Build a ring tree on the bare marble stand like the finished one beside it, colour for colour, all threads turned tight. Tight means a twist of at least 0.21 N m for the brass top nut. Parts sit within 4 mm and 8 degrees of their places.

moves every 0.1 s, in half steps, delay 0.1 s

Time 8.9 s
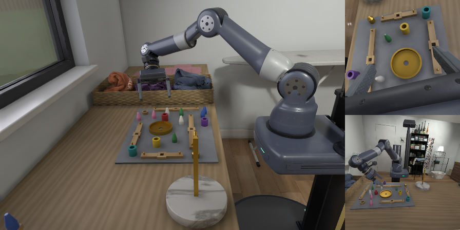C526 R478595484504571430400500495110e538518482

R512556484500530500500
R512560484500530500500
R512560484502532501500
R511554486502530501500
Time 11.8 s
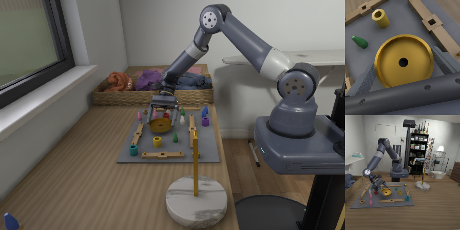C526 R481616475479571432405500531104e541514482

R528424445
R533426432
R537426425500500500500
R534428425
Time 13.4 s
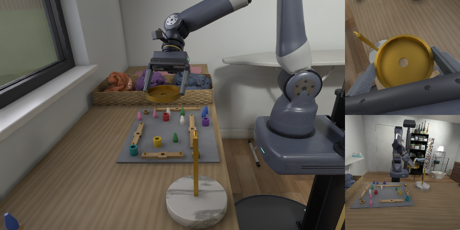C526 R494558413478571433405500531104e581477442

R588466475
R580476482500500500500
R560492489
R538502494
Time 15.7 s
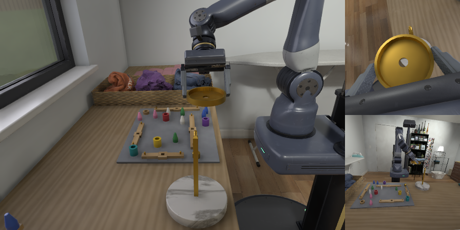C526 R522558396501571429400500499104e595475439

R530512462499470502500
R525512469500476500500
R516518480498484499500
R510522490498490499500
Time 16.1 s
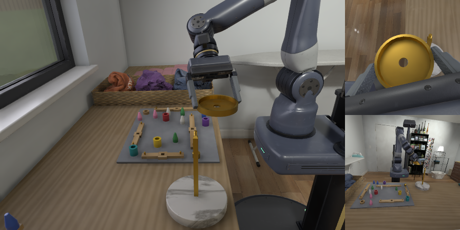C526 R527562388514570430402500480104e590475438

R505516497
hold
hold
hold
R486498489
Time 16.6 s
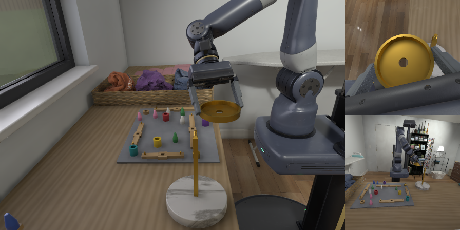C526 R528564388515570431402500479104e589476437

R471500475
R460502466
R454502461
R455502460
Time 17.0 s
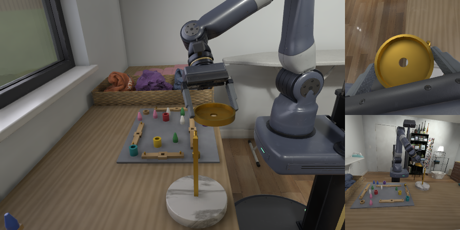C526 R521564382515571431402500479104e581477435

R459502462
R465504470
R471508475
R483516486
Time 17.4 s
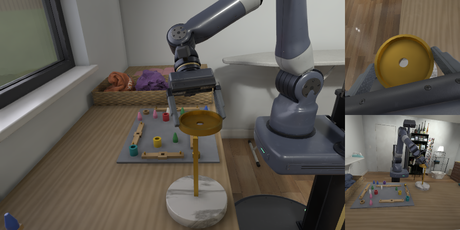C526 R512565374515571431402500479104e573480432

R494522498
R502526501
R502530501
R502536501
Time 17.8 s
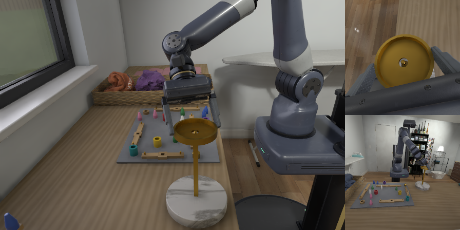C526 R511570373515570430402500479104e569481430

R502544501
R503558502
R502574504
R500584503
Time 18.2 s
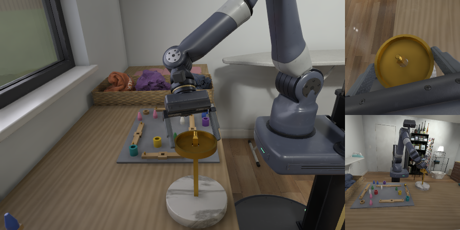C526 R511582373515570430402500479104e561485429

R502586501502500501500
R503586502
R503586502
R502584501
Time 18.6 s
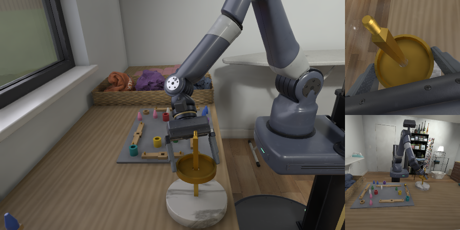C526 R511601373515571431402500479104e549493425

R502578501
R502560504
R502540504
R502520501
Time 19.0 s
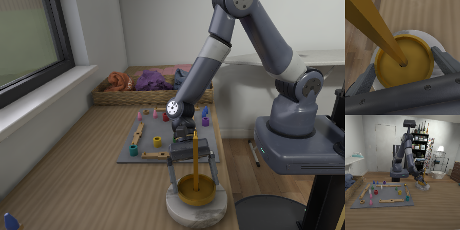C526 R511617373514570431402500480104e540502423

hold
hold
R502498501500498500510
hold
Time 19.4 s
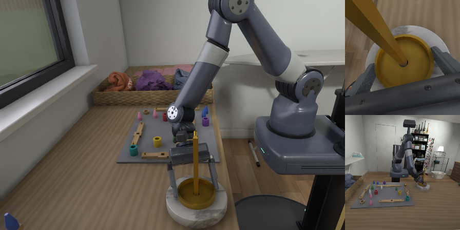C526 R511619373514570430402500480105e539502423

R502498501500500500500
hold
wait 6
R499486514
R496472528
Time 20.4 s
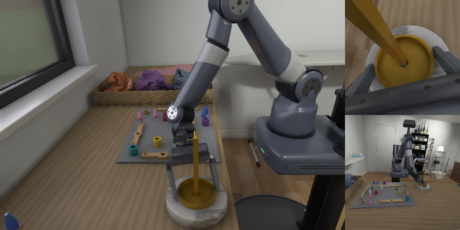C526 R510618374515570431402500479110e539502423

R485462544
R474462556500500500460
R460474560500500500460
R448488563500500500460
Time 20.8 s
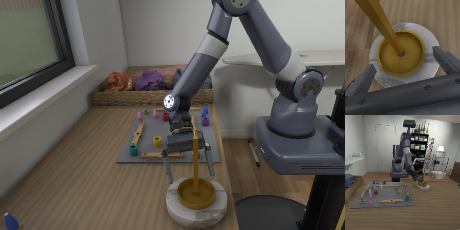C526 R506611383515570431402500479103e541498431

R435494569500500500460
R430496575500500500460
R428496575500500500465
R428496575
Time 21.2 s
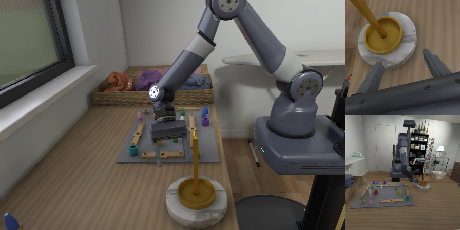C526 R492610399515570431402500479067e535504440

R430496572
R429496574
R428494575
R428494575
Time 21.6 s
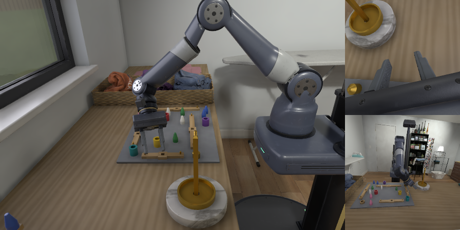C526 R476609415515571431402500479045e529513449

R433496569
R436498564
R448502553
R462510539
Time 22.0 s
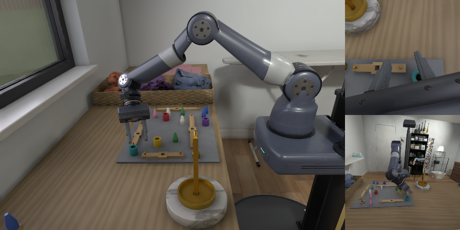C526 R461608430515571431402500479045e522525456

R478520518
R491528505
R498520499
hold
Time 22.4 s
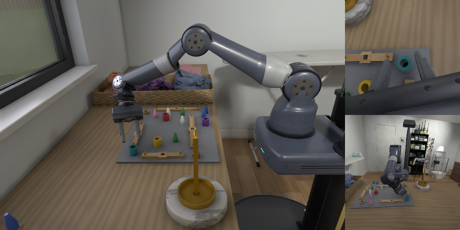C526 R457613434515571431402500479045e520531457

R501498498
hold
R503502500
R506516499
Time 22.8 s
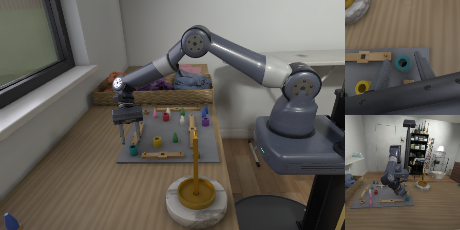C526 R457614433515571431402500479045e520531457

R508530496
R508534493
R506532492
R504518495
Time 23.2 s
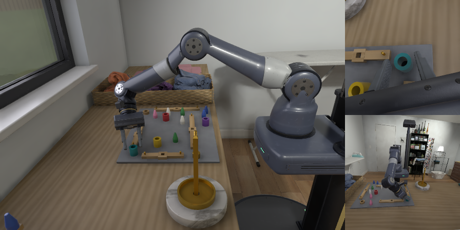C526 R458621432515571431402500479045e519534457

hold
hold
R502500501500500500475
hold
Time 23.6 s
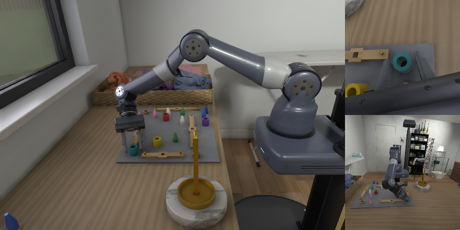C526 R458621432515571431402500479042e518535457

hold
hold
hold
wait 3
R503478500
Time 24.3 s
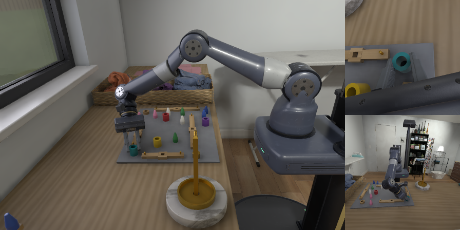C526 R458622432515571431402500479029e518535457

R504458495
R512444484
R525436469
R540434450
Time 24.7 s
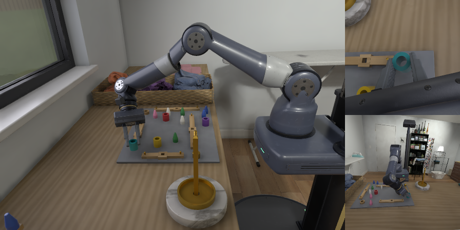C526 R461609427515571431402500479029e522525455

R551438436
R556438429
R556438429
R556440429
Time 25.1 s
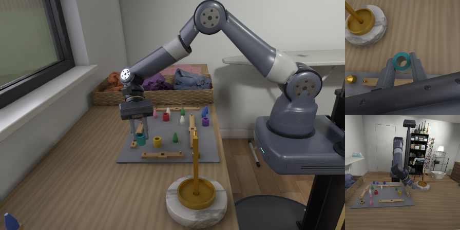C526 R471598414515571431402500479029e532508446

R557438428
R555440431
R556438429
R556438429
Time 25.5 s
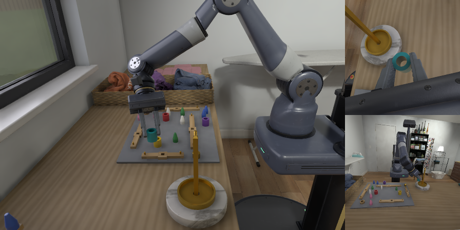C526 R483585398515571431402500479029e544495439

R556438429
R556440429
R556440429
R555438431
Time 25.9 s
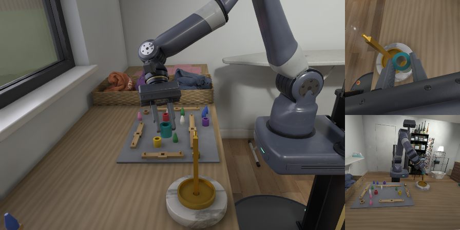C526 R495572382515571431402500479029e558486433

R555440431
R547450440
R538462451
R528482468
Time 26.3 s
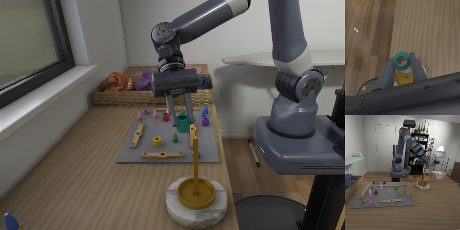C526 R506561368515571431402500479029e569481429

R518498481
R509502492
hold
hold
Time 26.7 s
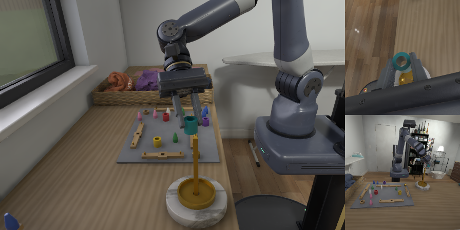C526 R508561365515571431402500479029e571481429

R508502516
R515506530
R517510534
R515514530
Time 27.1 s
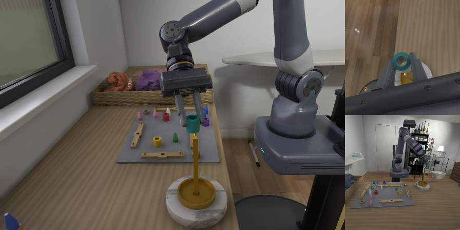C526 R510563370515570431402500479029e572480431

R508520516
R502526507
R502530501
R502530501
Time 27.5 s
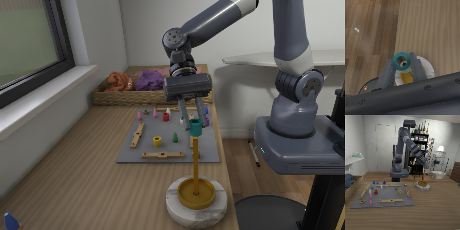C526 R511568372515570431402500479029e571481431

R502534501
R500544503
R500558503
R502572501
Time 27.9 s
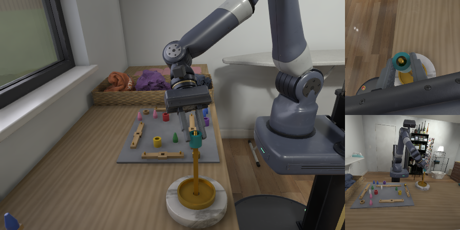C526 R511578372515570431402500479029e565483429

R502578501
R503576502
R503560502
R503544502
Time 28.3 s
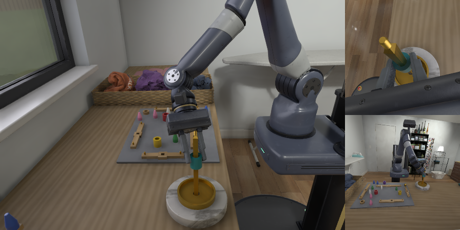C526 R511595372515570430402500479029e555489427

R502522501
hold
hold
R502518501
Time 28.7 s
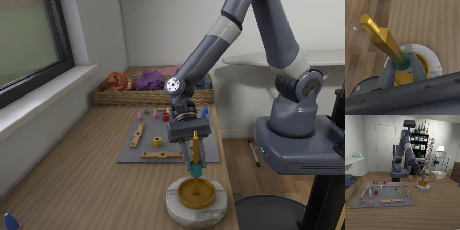C526 R511597372515570431402500479029e553490426

R502540501
R500560503
R500568503
R502558501
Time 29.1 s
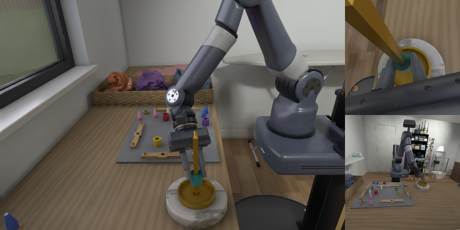C526 R511611372515570430402500479029e545496424

R502542501
R502520501
R500506503
hold
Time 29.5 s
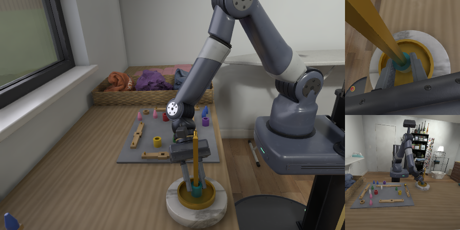C526 R511615372515570430402500479029e541500423

R502498501
R502498501500500500517
hold
R502498501
hold
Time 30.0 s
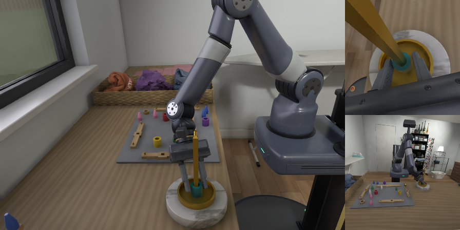C526 R511615372515570431402500479046e541500423

hold
hold
R499484514
R494472531
R483466550502504501500
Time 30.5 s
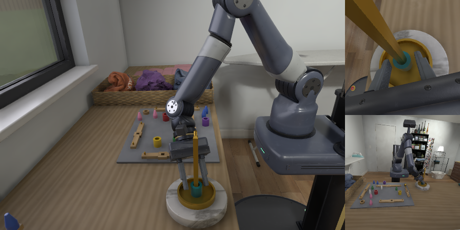C526 R510612376515570431402500480046e543498425

R471464566502506501490
R457474581502510501500
R448488589503516500500
R448496594503518500500
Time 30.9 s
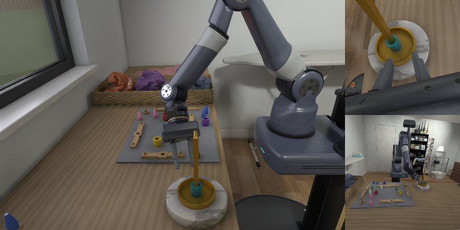C526 R501607392509572431401500487036e544496435

R452498600504518501500
R461498601504518501500
R465498605504518501500
R467498606504518501500
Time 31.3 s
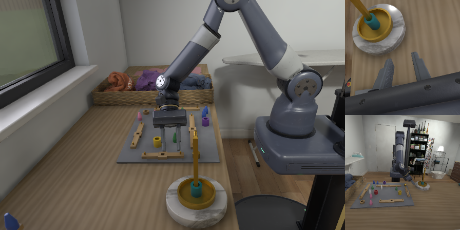C526 R492607414499574432400500501036e543497447

R465498605506518499500
R462500605506518499500
R461500601504518501500
R459498600504518501500
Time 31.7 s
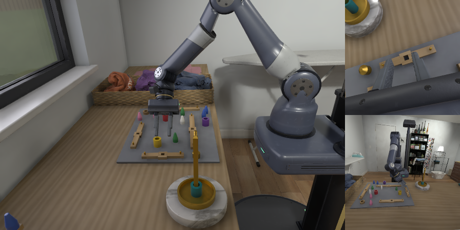C526 R483607437490576435401500515036e543499458

R458498602506518499500
R455498602504520498500
R457500603504520498500
R456498601504518501500
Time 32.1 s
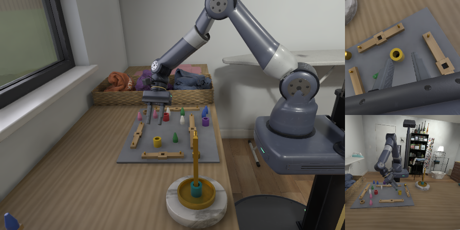C526 R474607460482578440404500529036e541505468

R456498601504518501500
R457498603506518499500
R457498603504518498500
R456498601504520498500
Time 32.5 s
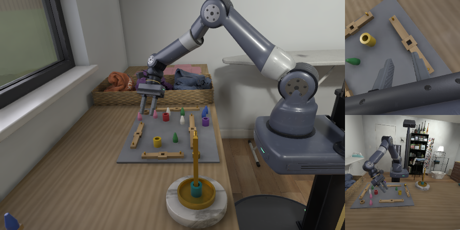C526 R464606482475580445409500541036e539513477

R456500601504520498500
R461504589504516501500
R467512574503514500500
R477522545503510500500
